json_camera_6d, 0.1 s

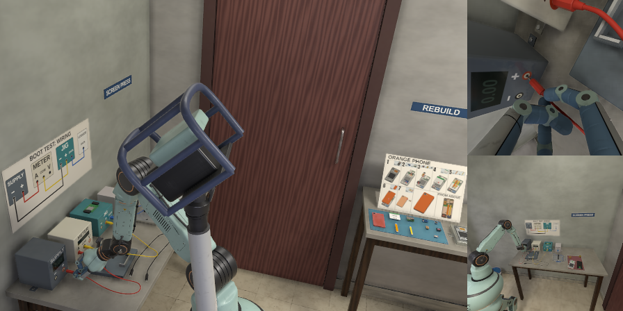R -608 450 1645, -79 53 32, 58 81 10, 11, tips 0 25 107, 8 2 140, -6 3 140. Base. Camera 2006, 8 -90 -43
{"arm": {"position": [-0.608, 0.450, 1.645], "rotation": [0.206, -0.263, 0.943, 0.584, 0.806, 0.097], "gripper": 0.011, "thumb": [0.000, 0.025, 0.107], "index": [0.008, 0.002, 0.140], "middle": [-0.006, 0.003, 0.140]}, "base": [0.000, 0.000, 0.000]}

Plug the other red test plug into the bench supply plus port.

{"arm": {"position": [-0.610, 0.449, 1.646], "rotation": [0.205, -0.264, 0.943, 0.581, 0.808, 0.099], "gripper": 0.000, "thumb": [0.000, 0.025, 0.107], "index": [-0.003, 0.000, 0.134], "middle": [0.004, -0.001, 0.133]}, "base": [0.000, 0.000, 0.000]}
